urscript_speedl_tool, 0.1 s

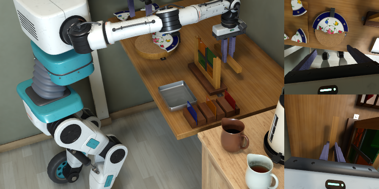R 272 1056 1514, -1 100 0, -95 -1 -32, 19. L -90 948 1716, 0 100 0, 57 0 -82, 128. Base. Camera 1131, -6 63 78, 100 9 0

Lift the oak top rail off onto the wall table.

speedl(in_tool([0.003, -0.008, 0.164, 0.00, 0.00, 0.00]), a=5) # right
rq_move(255) # right
speedl(in_tool([0.000, 0.000, 0.000, 0.00, 0.00, 0.00]), a=5) # left
rq_move(0) # left
set_base([0.000, 0.000, 0.00])
